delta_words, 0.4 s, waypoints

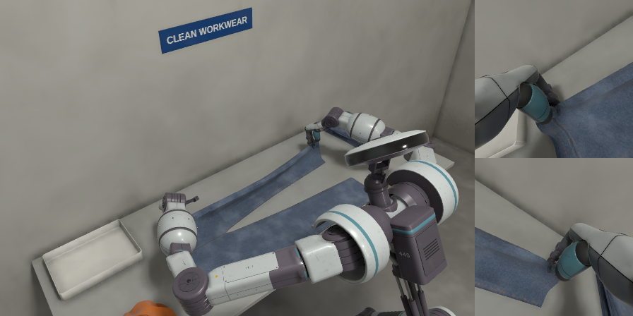R 368 1270 1876, -2 100 2, -60 -2 80, 0, tips 22 43 153, 30 62 155, 4 58 153. L -353 1280 1295, -1 100 3, 60 2 -80, 0, tips 22 -41 153, 31 -60 154, 10 -58 153. Base. Camera 2176, -3 58 81, 100 4 0

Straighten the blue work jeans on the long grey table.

R right 29 up 31 near 36 tipaway 2 tipleft 2t504538483i498474487m503491495 L right 17 up 32 near 29 tipaway 2 tipleft 2t504464485i497524487m497509494 B500500500
